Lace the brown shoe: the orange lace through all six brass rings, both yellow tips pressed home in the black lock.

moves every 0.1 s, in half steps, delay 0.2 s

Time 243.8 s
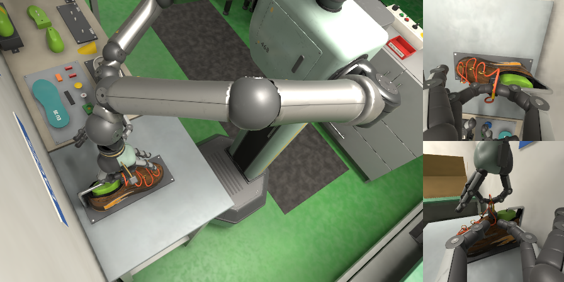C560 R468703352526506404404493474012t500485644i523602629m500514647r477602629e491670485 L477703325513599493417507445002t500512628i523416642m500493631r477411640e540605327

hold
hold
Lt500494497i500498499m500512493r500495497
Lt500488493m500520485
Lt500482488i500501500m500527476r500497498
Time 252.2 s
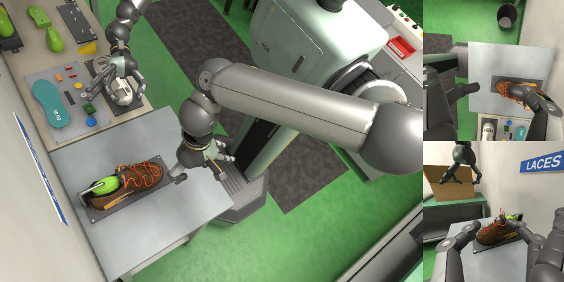C560 R474683379526506404404493474045t500468645i523602629m500531647r477602629e498649512 L523673319513599493417507445045t500533629i523400632m500470631r477397629e578574296

hold
hold
hold
hold
hold
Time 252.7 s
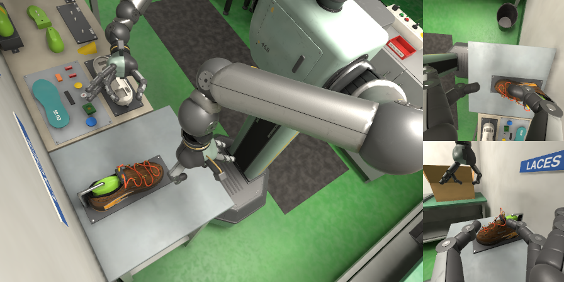C560 R474683379526506404404493474045t500468645i523602629m500531647r477602629e498649512 L523673320513599493417507445045t500533629i523400632m500470631r477397629e578574296

done
